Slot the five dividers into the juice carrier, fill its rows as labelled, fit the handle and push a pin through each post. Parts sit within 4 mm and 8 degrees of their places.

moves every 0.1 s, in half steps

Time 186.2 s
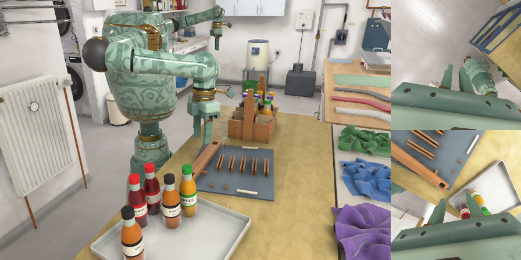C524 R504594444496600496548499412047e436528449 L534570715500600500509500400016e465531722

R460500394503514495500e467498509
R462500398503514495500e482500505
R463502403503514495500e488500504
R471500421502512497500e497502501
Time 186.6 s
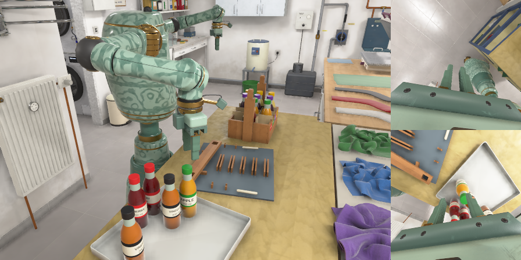C524 R497594423500600500539500408047e431528451 L534570715500600500509500400016e465531722

R478500442501508498500
R490498472
hold
R500500500500500500500
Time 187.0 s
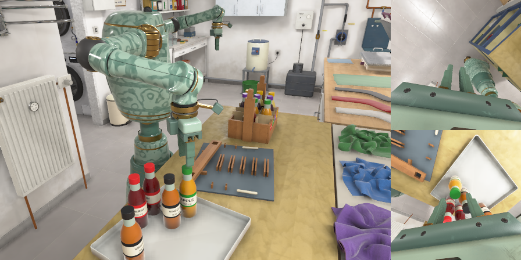C524 R495594417500600500537500407047e431529451 L534570715500600500509500400016e465531722

hold
hold
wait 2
R502498501
R502500501
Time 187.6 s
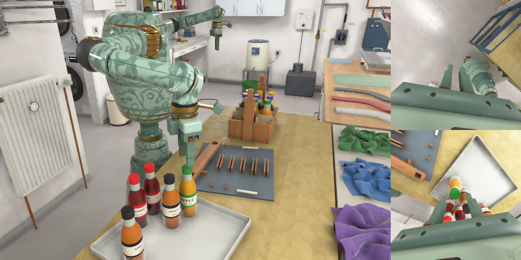C524 R495594417500600501537500407047e431529451 L534570715500600500509500400016e465531722

R502500501
hold
hold
hold
R500516500
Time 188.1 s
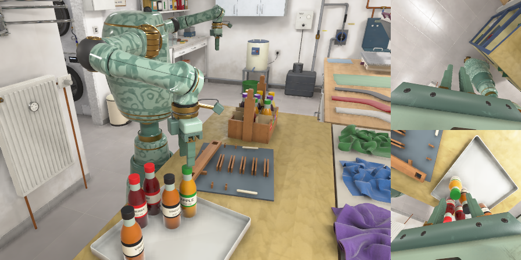C524 R495594418500600501537500407047e432529450 L534570715500600500509500400016e465531722

R500534500
R500544500
R500544500
R497532501
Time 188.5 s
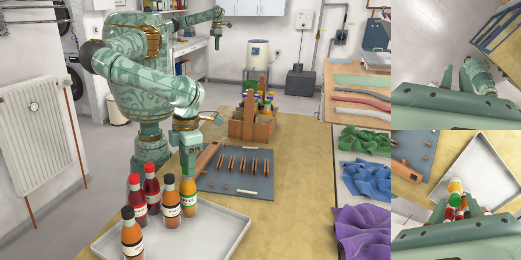C524 R496603418500600501537501407047e433530450 L534570715500600500509500400016e465531722

R497518501
hold
R500502500
hold
R500500500500500500460
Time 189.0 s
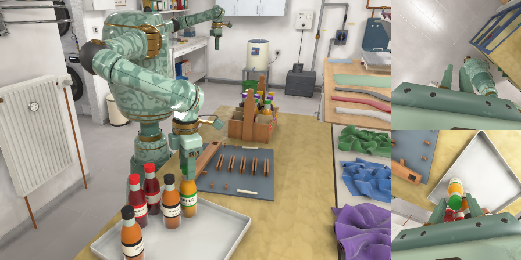C524 R495605418500600501536501407047e433531450 L534570715500600500509500400016e465531722

R500498500500500500460
R500498500500500500460
R500500500500500500490
R500500500500500500490
R500500500500500500490
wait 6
R498500499
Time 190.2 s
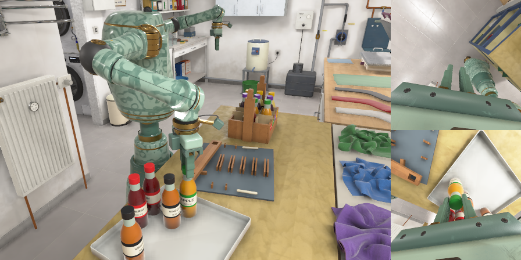C524 R495605418500600500536500407028e434531450 L534570715500600500509500400016e465531722

hold
hold
hold
R498476499e491498503
